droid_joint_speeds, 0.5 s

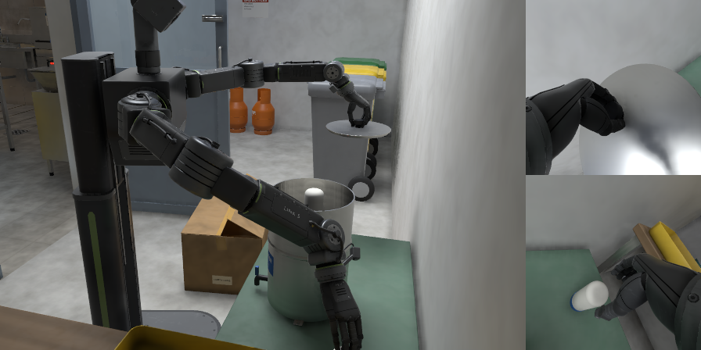R joints 85 60 -121 77 53 -61 110, 527 -516 150, -1 0 -100, 32 -95 0, 64, tips 13 1 105, 18 77 106, 3 78 105, -10 78 102, -23 77 91. L joints 95 40 -92 57 91 -56 2, 705 287 387, 0 0 -100, -97 26 0, 18, tips 13 -23 104, 18 -55 105, 4 -53 105, -10 -48 102, -23 -50 92. Torso joints 662. Base. Camera 346 -1242 772, 2 94 -35, 100 -1 1

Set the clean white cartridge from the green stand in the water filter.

[-0.27, -0.18, 0.03, -0.30, -0.01, 0.21, 0.07, 0.21, 0.000, 0.000, 0.000, 0.000, 0.000, 0.000, 0.000, 0.000, 0.000, 0.000, 0.000, 0.000, 0.000, 0.000, 0.000, 0.00, 0.00, 0.00, 0.00, 0.00, 0.00, 0.00, 0.96, 0.002, -0.008, -0.004, 0.000, 0.004, -0.002, 0.000, 0.000, 0.000, 0.000, 0.000, 0.000, 0.000, 0.000, 0.000, 0.000, 0.000, 0.000, 0.000]
